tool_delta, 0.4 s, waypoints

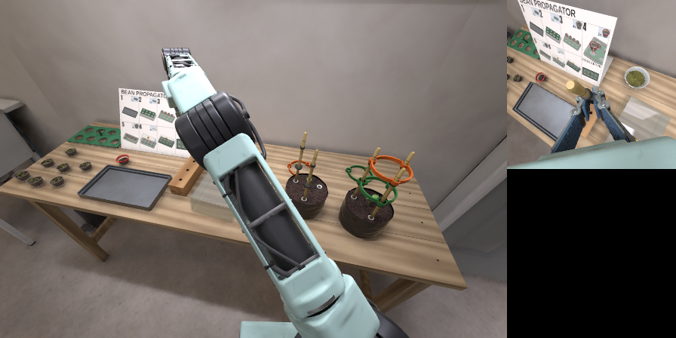R -267 408 720, -26 84 48, 88 0 47, 8. Base. Camera 690, 0 69 73, 100 0 0

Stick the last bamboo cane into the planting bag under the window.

R453596396493499511492 B500500500
